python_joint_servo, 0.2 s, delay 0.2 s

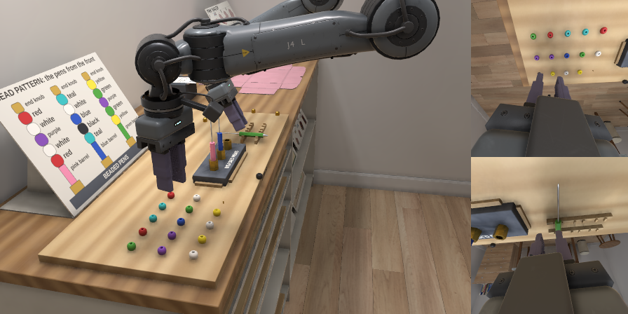R joints 5 -6 8 64 -52 -100 45, 307 -169 75, -46 4 -88, 2 -100 -5, 26. L joints -16 -2 8 104 15 -88 -40, 329 305 150, 0 1 -100, -30 -95 -1, 27. Torso joints 745. Base. Camera 65 935 502, 21 -88 -42, -98 -21 -4
right.servo_j([0.085, -0.107, 0.146, 1.119, -0.901, -1.739, 0.787])
right.gripper.move(0.026)
left.servo_j([-0.277, -0.043, 0.131, 1.813, 0.256, -1.529, -0.698])
left.gripper.move(0.027)
torso.move(0.745)
base.move(0.000, 0.000, 0.000)

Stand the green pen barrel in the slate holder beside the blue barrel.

right.servo_j([0.246, -0.087, 0.212, 0.838, -0.845, -1.831, 0.795])
left.servo_j([-0.277, -0.044, 0.133, 1.811, 0.256, -1.529, -0.699])
